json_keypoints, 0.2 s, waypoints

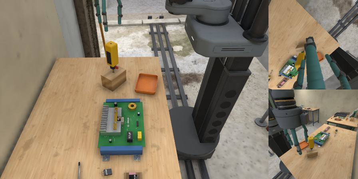R 523 -7 258, 0 2 -100, -11 -99 -2, 92. Base. Camera 417 855 657, -1 -73 -69, -100 1 0
{"arm": {"points": [523.0, -9.2, 378.3, 529.7, 48.8, 259.4, 517.2, -62.5, 257.2]}, "base": [0.0, 0.0, 0.000]}

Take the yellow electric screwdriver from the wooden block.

{"arm": {"points": [516.4, -12.1, 378.3, 509.5, 44.8, 259.0, 523.3, -66.3, 257.7]}}
